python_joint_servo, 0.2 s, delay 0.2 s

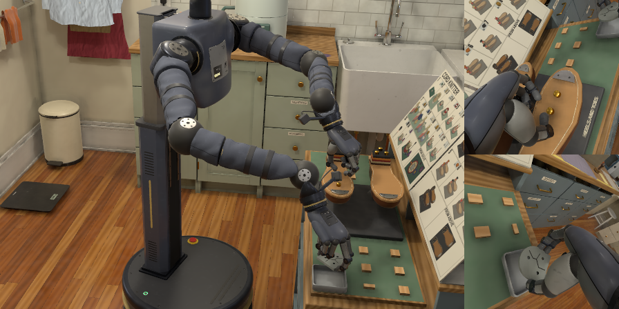R joints 61 54 -69 67 48 -53 50, 662 -475 84, 0 0 -100, 89 -46 0, 54, tips 16 10 125, 22 80 125, 7 80 125, -10 43 56, -22 42 51. L joints 79 -4 -88 68 48 -66 57, 596 -164 158, 0 0 -100, -92 38 0, 13, tips 18 -27 107, 18 -66 107, 6 -43 74, -10 -41 66, -21 -40 59. Torso joints 709. Base. Camera 877 -1618 923, -36 82 -44, 91 41 3
right.servo_j([1.070, 0.935, -1.212, 1.162, 0.837, -0.933, 0.873])
right.gripper.move(0.054)
right.move_thumb(0.016, 0.010, 0.125)
right.move_index(0.022, 0.080, 0.125)
right.move_middle(0.007, 0.080, 0.125)
right.move_ring(-0.010, 0.043, 0.056)
right.move_little(-0.022, 0.042, 0.051)
left.servo_j([1.373, -0.077, -1.536, 1.183, 0.841, -1.144, 0.993])
left.gripper.move(0.013)
left.move_thumb(0.018, -0.027, 0.107)
left.move_index(0.018, -0.066, 0.107)
left.move_middle(0.006, -0.043, 0.074)
left.move_ring(-0.010, -0.041, 0.066)
left.move_little(-0.021, -0.040, 0.059)
torso.move(0.709)
base.move(0.000, 0.000, 0.000)

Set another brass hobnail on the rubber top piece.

right.servo_j([1.070, 0.936, -1.212, 1.163, 0.837, -0.934, 0.873])
right.gripper.move(0.040)
right.move_thumb(0.016, 0.036, 0.121)
right.move_index(0.021, 0.069, 0.124)
right.move_middle(0.007, 0.068, 0.122)
right.move_little(-0.021, 0.041, 0.052)
left.servo_j([1.368, -0.075, -1.539, 1.184, 0.834, -1.139, 0.996])
left.move_thumb(0.018, -0.026, 0.107)
